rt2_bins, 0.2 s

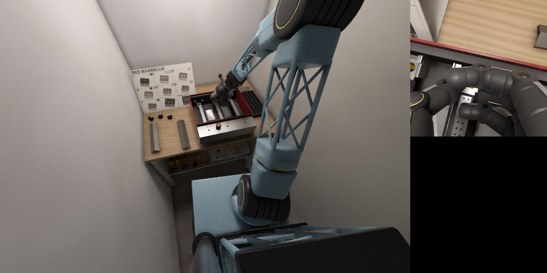R 771 6 107, 45 22 -87, 30 -95 -8, 14, tips 0 -30 176, 30 -23 134, 0 7 175, -30 -16 151. Base. Camera 9 194 794, 53 -7 -84, -13 -99 0

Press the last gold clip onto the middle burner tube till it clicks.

0 128 128 127 129 128 127 255 128 128 128 128 128 128 128 128 128 128 128 128 128 128 128
